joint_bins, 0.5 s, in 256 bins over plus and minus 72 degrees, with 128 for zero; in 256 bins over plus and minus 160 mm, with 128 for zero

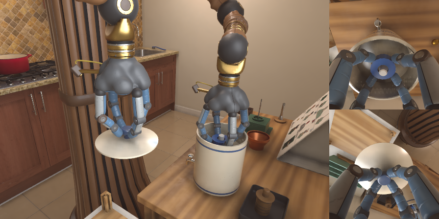R joints 46 83 -131 116 62 -58 -9, 502 -205 276, 0 0 -100, 0 100 0, 24, tips 0 -20 178, 21 1 178, 0 23 179, -23 2 179. L joints 43 43 -102 91 42 -82 22, 580 98 175, 0 0 -100, -83 56 0, 57, tips 0 37 179, 40 0 179, -1 -40 179, -36 1 179. Torso joints 750. Base. Camera 951 -454 545, -71 59 -39, 64 77 1

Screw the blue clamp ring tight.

128 128 128 128 128 128 128 12 128 128 128 128 128 128 128 128 128 128 128 128 121 146 113 128 143 143 53 49 128 111 120 103 128 115 128 153 115 152 128 114 128 128 128 128
